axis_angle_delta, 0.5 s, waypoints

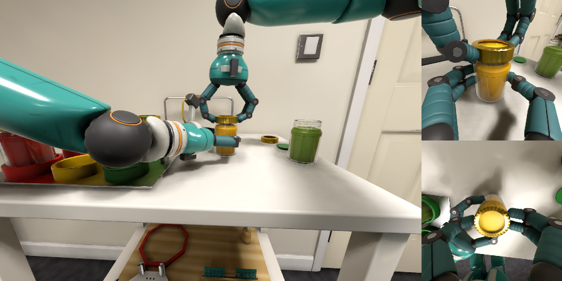R 509 -179 886, 6 1 -100, -18 -98 -2, 50, tips 0 -34 134, 12 32 132, -12 33 131. L 503 -174 845, 51 -85 -16, -86 -51 -1, 51, tips 0 34 145, 12 -34 146, -12 -34 146. Base. Camera 180 -29 927, 92 -31 -25, -32 -95 0

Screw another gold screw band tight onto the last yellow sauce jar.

right position: -0.1 -0.2 0.5; rotation: -0.08 0.25 0.96 12.5; gripper: 5.6; thumb: 0.0 -0.4 0.5; index: 0.0 0.4 0.5; middle: 0.0 0.4 0.6
left position: 0.0 0.0 0.0; rotation: -0.81 0.51 0.30 0.2; gripper: 3.6; thumb: 0.0 -4.3 -2.0; index: 0.0 3.6 -1.3; middle: 0.0 3.7 -1.3
base: 0.0 0.0 0.0
